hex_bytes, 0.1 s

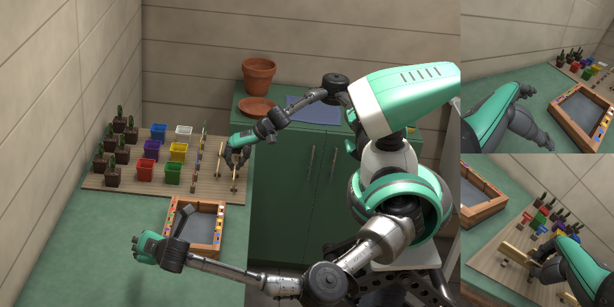R 91 1035 1608, -10 100 1, -99 -10 6, 1, tips 15 38 124, 24 54 125, 6 54 125, -10 40 61, -21 40 55. L -92 981 1133, 28 72 64, 91 0 -41, 96, tips 15 12 123, 21 -106 124, 4 -106 125, -13 -107 122, -28 -104 102. Base. Camera 1964, 4 52 85, 100 -7 0

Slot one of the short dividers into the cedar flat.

8B685B7CA81980A72BFEB80080080080080080080080080080080D7F47F87FD7EC800800800800800800000800800800800800800800800800800800800800800800800800800
